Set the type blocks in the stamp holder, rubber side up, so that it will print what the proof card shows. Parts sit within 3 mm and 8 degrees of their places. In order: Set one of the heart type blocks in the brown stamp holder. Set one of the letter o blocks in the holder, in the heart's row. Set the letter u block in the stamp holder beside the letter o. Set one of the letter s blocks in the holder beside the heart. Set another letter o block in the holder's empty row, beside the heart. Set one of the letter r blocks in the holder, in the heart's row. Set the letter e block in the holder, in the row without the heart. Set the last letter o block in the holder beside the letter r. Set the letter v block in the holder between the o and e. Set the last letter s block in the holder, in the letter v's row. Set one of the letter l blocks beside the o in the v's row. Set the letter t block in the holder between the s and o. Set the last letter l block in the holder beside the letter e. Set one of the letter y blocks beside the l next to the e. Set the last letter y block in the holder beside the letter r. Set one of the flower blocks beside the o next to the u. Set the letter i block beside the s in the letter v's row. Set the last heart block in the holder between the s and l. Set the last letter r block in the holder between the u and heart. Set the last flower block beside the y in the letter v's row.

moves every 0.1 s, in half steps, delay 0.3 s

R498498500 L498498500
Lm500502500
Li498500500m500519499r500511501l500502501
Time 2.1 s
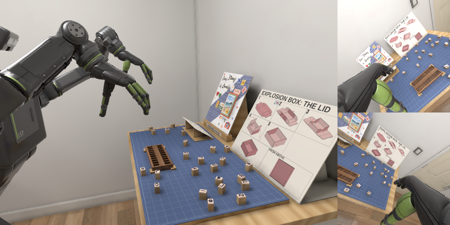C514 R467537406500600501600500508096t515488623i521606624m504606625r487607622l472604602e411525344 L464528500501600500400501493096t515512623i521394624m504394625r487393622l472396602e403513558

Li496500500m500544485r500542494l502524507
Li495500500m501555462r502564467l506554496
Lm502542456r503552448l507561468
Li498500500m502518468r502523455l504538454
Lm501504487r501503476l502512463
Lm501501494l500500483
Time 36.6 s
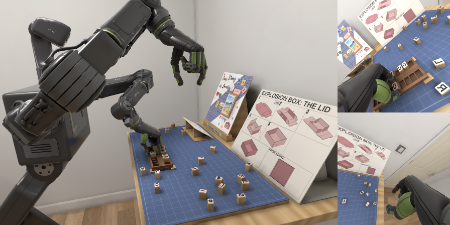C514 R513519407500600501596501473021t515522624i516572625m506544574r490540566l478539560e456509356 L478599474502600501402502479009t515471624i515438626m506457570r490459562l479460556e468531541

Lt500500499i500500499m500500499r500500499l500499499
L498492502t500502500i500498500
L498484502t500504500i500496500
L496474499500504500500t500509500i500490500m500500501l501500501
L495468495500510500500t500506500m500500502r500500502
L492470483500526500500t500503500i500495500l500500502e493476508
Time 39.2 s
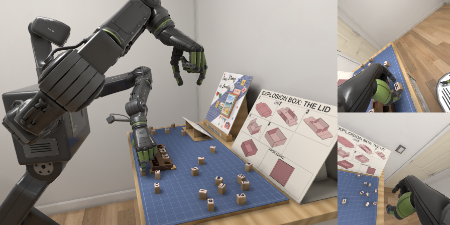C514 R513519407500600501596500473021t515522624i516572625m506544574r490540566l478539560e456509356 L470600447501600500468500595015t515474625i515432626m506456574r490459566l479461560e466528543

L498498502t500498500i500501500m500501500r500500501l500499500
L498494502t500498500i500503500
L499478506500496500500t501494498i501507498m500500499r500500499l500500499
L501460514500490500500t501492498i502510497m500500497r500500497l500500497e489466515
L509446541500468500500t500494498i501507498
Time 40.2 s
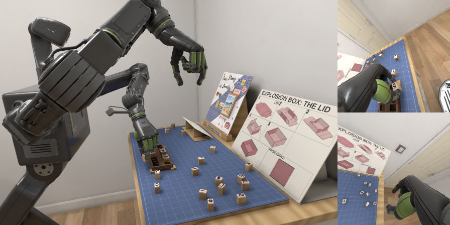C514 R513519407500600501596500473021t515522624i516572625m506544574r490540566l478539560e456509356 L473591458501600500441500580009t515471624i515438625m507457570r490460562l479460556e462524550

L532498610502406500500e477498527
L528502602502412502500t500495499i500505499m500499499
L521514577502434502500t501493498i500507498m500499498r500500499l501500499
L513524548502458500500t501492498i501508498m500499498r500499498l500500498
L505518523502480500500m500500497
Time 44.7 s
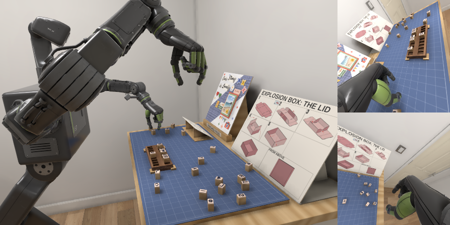C514 R513519407500600500596500473021t515522624i516572625m506544574r490540566l478539560e457509356 L476592541501600500421500562022t515479624i515427625m507456574r490459566l479461560e394540593

L492520528502522500500
L496508509
hold
hold
hold
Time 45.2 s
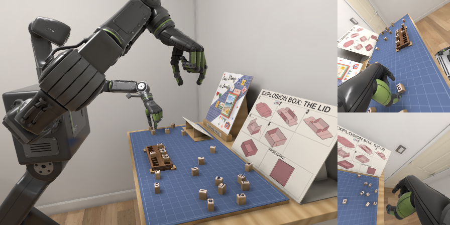C514 R513519407500600500596500473021t515522624i516572625m506544574r490540566l478539560e457509356 L474596556501600500445501583022t515479624i515427625m507456574r490459566l479461560e390541593

hold
hold
L499496496
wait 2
L496512499500498500500t501497500i500501500
L496526499500496500500t500495500i500509500
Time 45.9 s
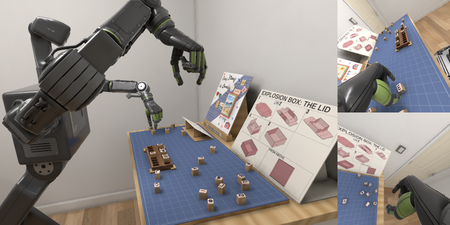C514 R513519407500600500596500473021t515522624i516572625m506544574r490540566l478539560e457509356 L474596556501600500445500584022t515479624i515427625m507456574r490459566l479461560e390541593

L496528499t500495500
L498522498t500495500i500504500
L498510498t500496500i500503500
L498502498t500497499i500503499
Lt501488497i502513497m500500498r500500498l500500498
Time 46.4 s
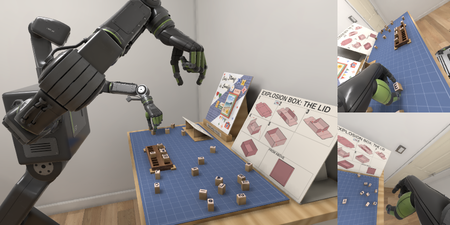C514 R513519407500600500596500473021t515522624i516572625m506544574r490540566l478539560e457509356 L473601556500600500444500583013t515474624i515435625m507456574r490459566l479461560e390542593

L498494498t500496499i500503499m499500500r500501500l501500500
L499476494500504500500t501489497i501509497m500500498r500500498l500500498
L498456482500512500500t502481494i503516494m500500497r500500497l500500497
L501446451500536500500t502480494i503518494l501500497
L502446416500564500500m500500497r500500497l501499498
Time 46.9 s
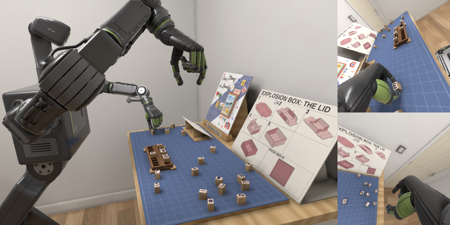C514 R513519407500600500596500473021t515522624i516572625m506544574r490540566l478539560e457509356 L473600555501600500444500583008t515470624i515437625m506456573r490460565l479461559e390541593

L503464391500584500500t502482494i502517494m500500497r500500497l501499498e612448486
L504486378500596500500t501484495i502516495m500500497l500500498e635442473
L505496374500598500500t501486496i502514496m500500497r500500497l500500498e649450453
L502500369500600500500t501488496i502512496m500500497l500500498e653466434
L500498371500600500500t501490497i501511497m500500497r500499498l500499498e653474411
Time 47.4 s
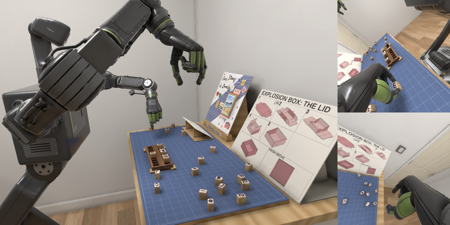C514 R513519407500600500596500473021t515522624i516572625m506544574r490540566l478539560e457509356 L474590536501600500493500600007t515469624i516437625m507456569r490460560l479460555e405535592

L500498371500600500500t501491498i501509497m500500497e646482390
L501498375498598500500t501492498m500499498r499499499l500499499e634492372
L501502381498592500500i501508498m500499498r499499499l500499499e612498365
L500512408498570500500t501492498i501507498
L498522443500544498500r500499499
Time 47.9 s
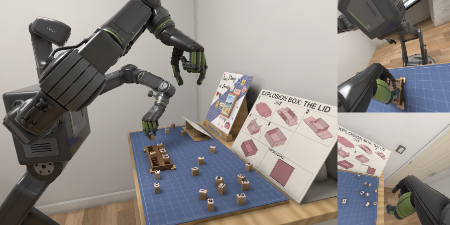C514 R513519407500600500596500473021t515522624i516572625m506544574r490540566l478539560e456509356 L476590502501600501577499564008t515469624i515437625m507456564r491459557l479459552e446525571

L497516476500522498500r500499499
hold
L498500502
hold
hold
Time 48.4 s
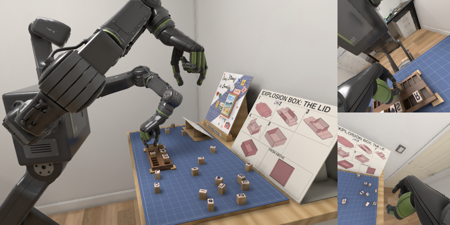C514 R513519407500600501596500473021t515522624i516572625m506544574r490540566l478539560e456509356 L476594484501600501598499521008t515470624i515437625m507455563r490458556l478458551e464527547

hold
L498498502
L499498504
hold
hold
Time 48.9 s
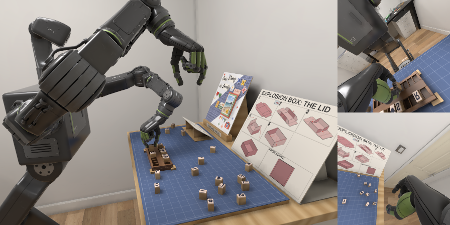C514 R513519407500600501596500473021t515522624i516572625m506544574r490540566l478539560e456509356 L476594484501600500598499522008t515470624i515437625m507455563r490457556l478458551e464527547

hold
L497508503500500502500
L497516503
L498522500498500502500
L498522500
L498514500
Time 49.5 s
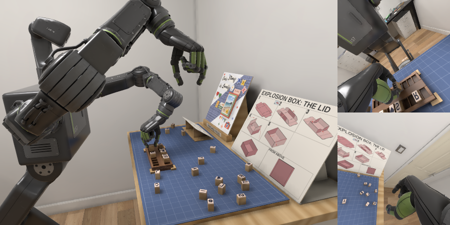C514 R513519407500600501596500473021t515522624i516572625m506544574r490540566l478539560e456509356 L476595485500600500598500522008t515470624i515437625m507455562r490457556l478458551e464528547

hold
hold
L498498502t501494498i501507498
L498496502t500498499i500502499
L498488500t500501500i500499500
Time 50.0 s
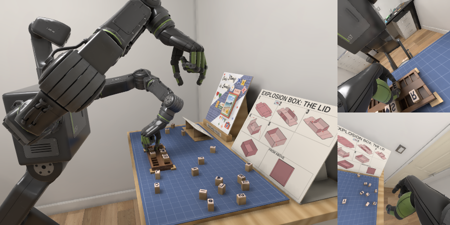C514 R513519407500600500596500473021t515522624i516572625m506544574r490540566l478539560e456509356 L476599484499600500598501522008t515469624i515437625m507455562r490457556l478458551e465531547

L498480502t500503500i500497500e498486500
L500470510500496500500t500505500i500495500e495480505
L503466524500494500500t500508500i500492500m500501505r500500503l500501501
L512476555500486500500i500494500m500501506r500501504l501502505
L521488586500476500500t500504500m500500506r500502507l500501504e463498563
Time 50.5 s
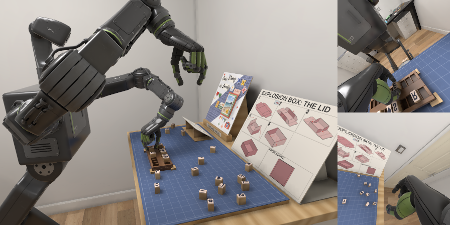C514 R513519407500600500596500473021t515522624i516572625m506544574r490540566l478539560e456509356 L476596485499600500598501522012t515472624i515435625m507455563r490457556l478458551e465529547

L528496609500470500500m500500506r500501504l500501503e452498572
L530498618502468498500m500500505r500499503l500500502e448502571
L530498618502466498500m500501504r500500502e450506562
L528498619500466500500r500500502l501500502e452508553
L530498618500466500500e456512544
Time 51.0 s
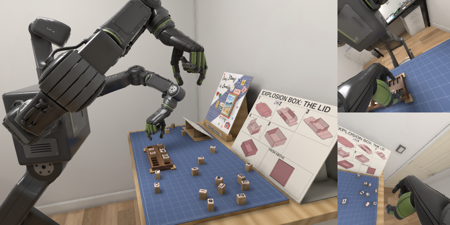C514 R513519407500600500596500473021t515522624i516572625m506544574r490540566l478539560e456509356 L482592508500600500590500544022t515479624i515428625m507456572r490459563l478460556e454527564

L530498616502466500500r500500502l500500502e463512535
L530498616502468500500m500500501e473510524
L530498616502468500500r500501501e481510516
L530498616502466500500e490508508
L530498616502466500500l501501501e502510500
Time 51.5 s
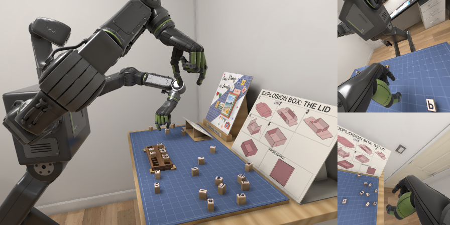C514 R513519407500600500596500473021t515522624i516572625m506544574r490540566l478539560e456509356 L490592538500600499573501568021t515479624i515428625m507457574r490459565l478460558e443529574

L531498612504468499500e514512489
L529502604504470499500
L521512577502478500500
L512522546502488498500
L506516519502494498500
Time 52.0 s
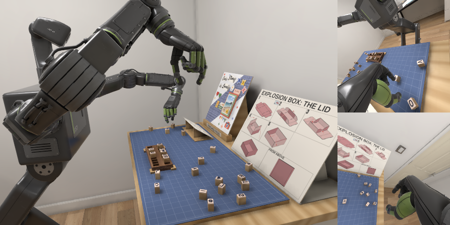C514 R513519407500600500596500473021t515522624i516572625m506544574r490540566l478539560e456509356 L498592570500600500549500587022t515479624i515428625m507457574r490460566l479461560e442532576

L500504502502498500500
hold
hold
hold
hold
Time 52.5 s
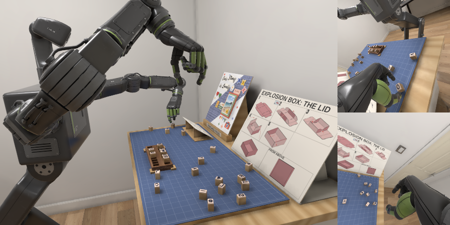C514 R513519407500600500596500473021t515522624i516572625m506544574r490540566l478539560e456509356 L501596579500600500541500591022t515479624i515428625m507457574r490460566l479461560e447538572

L499496496
hold
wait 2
L497512497t500491501i500509501
L497526497t500493499i500506499m500500499l500500499
L497528497500498500500t500497500i500502500m499500500l500499500
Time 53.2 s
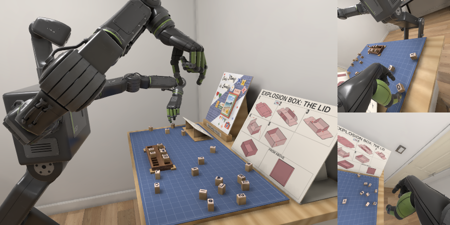C514 R513519407500600500596500473021t515522624i516572625m506544574r490540566l478539560e456509356 L501595579501600501541499591022t515479624i515428625m507457574r490460566l479461560e447537572

L498520498t500498499i500503499
L496510499t501486496i502515496m500500498r500500498l500500499
Lt500498501i500502501m500499500r500500501l500501500
Lt500501501i500498501r500500501
L497494497t501488497i501511497m500500499r500500499l500500499
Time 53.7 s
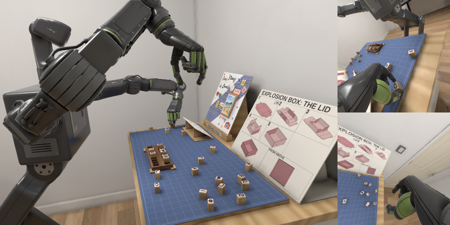C514 R513519407500600500596500473021t515522624i516572625m506544574r490540566l478539560e456509356 L501601579500600500540499592012t515472624i516434625m506457574r490460566l479460560e447540572

L496476493500498500500t503475490i504525489m500500497r500500497l501500497
L497458486500490500500t503473490i504526489
L492452463500474500500t502478492i504522491m500500497r500500497l501499497e454462535
L487454441500458500500t502480493i502520492m500500497r500500497e433460547
L482462426500448500500t503482494i499519493m500500497l501499498e423472550
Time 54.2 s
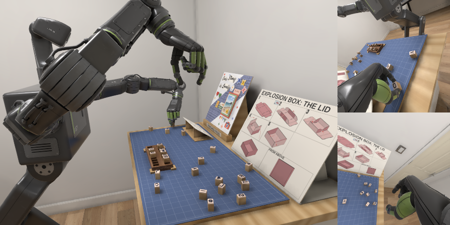C514 R513519407500600500596500473021t515522624i516572625m506544574r490540566l478539560e456509356 L501599578500600500539499592007t516469623i516438625m506456572r490460564l479461557e446540573

L481478412500438500500i499518493m500500497r500500497l500500498e416482545
L481490402500430498500t504484495i500516494m500500497l500500498
L480496400500428498500t503486496i502514496m500500497r500499497l500500498
L481498402498430498500t502487496i502513496m500500497l500499498
L481498406498432498500t501489497i502511497
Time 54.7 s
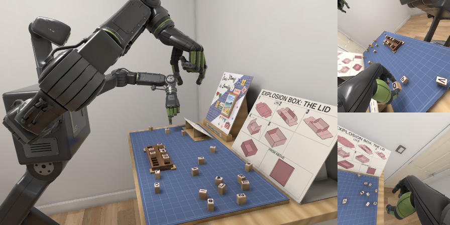C514 R513519407500600500596500473021t515522624i516572625m506544574r490540566l478539560e456509356 L497590560500600502494498600007t515469624i515438625m506456567r490460560l479460554e429531584

L483498414498438498500t501490497i502510497m500499498r499499499e477488505
L485498423498446500500t501491498r499499499l500499499
L487498431500450500500i501509498
L485498432500450500500i501509497r500499499e515494495
L485498432498450500500e527502492
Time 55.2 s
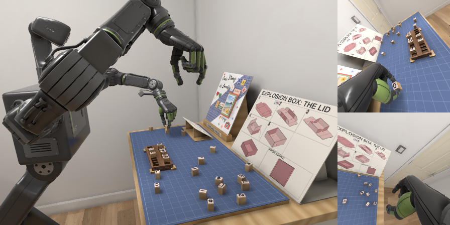C514 R513519407500600500596500473021t515522624i516572625m506544574r490540566l478539560e456509356 L493590535501600501437500578008t516469624i516437625m506456563r490459557l479459552e414530589

L487498433500450500500t500492498i501508498r500498499e541504489
L490498435500450498500e558506477
L487498431500450498500t500491498i501509498e571512470
L484498419500440500500e602518451
L483498405500430500500t501493498i501507498e635514415
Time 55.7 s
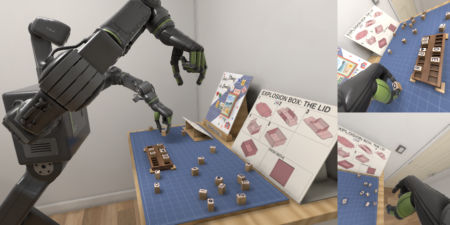C514 R513519407500600500596500473021t515522624i516572625m506544574r490540566l478539560e457509356 L490590517500600501410500543008t516470624i516437625m506455563r490457556l478458551e420528587

L484498409498436498500t501494498i501506498
L487502431500450498500t501496499i501504499m500500501r500501501l500500501
L491500459500468498500t500496499m500500502r500501502
L495500485500486500500t500493498i501507498
L496498501500496500500t500492498i501508498r500499500
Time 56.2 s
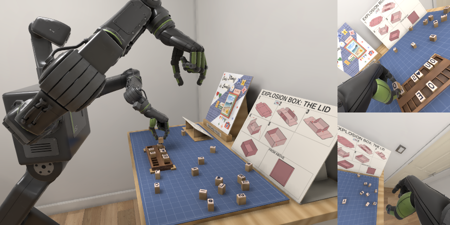C514 R514519407500600500596501473021t515522624i516572625m506544574r490540566l478539560e457509356 L486591495501600500401501490009t515470624i515437625m506455563r490457556l478458551e448531570

Li501509498m500500499
Lt501491498r500499499l500500499
Lr500500499
Lt501492498
L499500504t501494499i501506498l501500500
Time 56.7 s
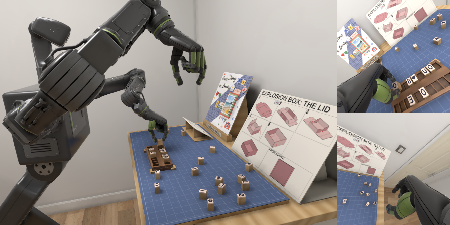C514 R513519407500600500596500473021t515522624i516572625m506544574r490540566l478539560e456509356 L485591491501600500402501479008t515470624i516437625m506455564r490457557l478458552e456531562

Lt500496499i500505498m500500501r500501501l501500501
L498500502t500497499i500504499m500500502r500501502l501501502
Li500503499m500501503r500501502l501501502
Lt500493499i501506499
L498500500t500492498i501508498m500500501
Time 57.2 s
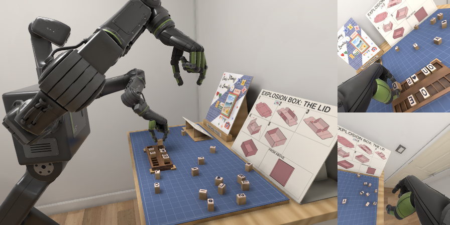C514 R513519407500600500596500473021t515522624i516572625m506544574r490540566l478539560e456509356 L486591491501600500402501479009t515470624i515437625m506455564r490457557l478459551e456531562

L498512500502498500500t500491498i501509498m500499498r500499499l500499499
L498522500t501493498i501508498r500499498
L498526500502498500500t501495499i501506498
L498524498t501496499i501505499m500500501r499500500
L498520498t500497499i501504499m500500502r500501501l500501501
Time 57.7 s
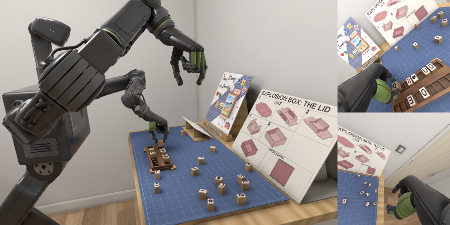C514 R513519407500600500596500473021t515522624i516572625m506544574r490540566l478539560e456509356 L486593492501600501402501479008t515469624i515437625m507456565r490458558l479459552e456532562

L498516500m500501503r500501502l500501502
L498508502r500501502
Lt500496499
Lt500493499i500506499
L498500500t501492498i501507498m500499499r500500499l501499499
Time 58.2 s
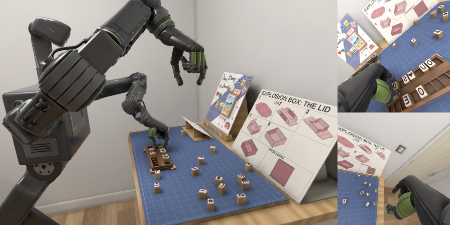C514 R513519407500600500596500473021t515522624i516572625m506544574r490540566l478539560e456509356 L486599491501600502402502478009t515470624i516437625m507456566r490458559l478460553e457536560

Lt501494499i501506499
L498498500t500498499i500502499m500500499l500500499
L498496500t500502500i500499500m500501501r500500501l500501501
L498490500t500504500i500497500r500500501
L498480502t500505500i500495500l500500501e497486503
L496470509500504500500t500507500i500492500m500500502r500500502l500500502e488476513
L494466522500510500500m500501504l500501504
L489474554498522500500m500500506r500500502l501501504
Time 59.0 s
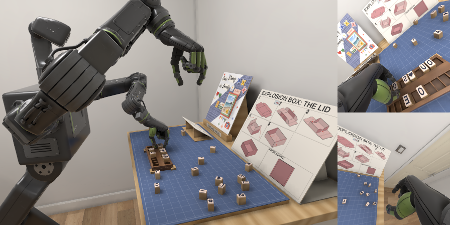C514 R513519407500600500596501473021t515522624i516572625m506544574r490540566l478539560e456509356 L486598491501600502402502478011t515472624i516436625m507457567r490458559l478460554e457536560

L481488584498534500500r500500502l501501503
L474494608500544500500i499500500m500499503r500500502
L472498617500550500500r500500502l500500502
L473500612498548500500r500500502l500500501
L476498608500546500500
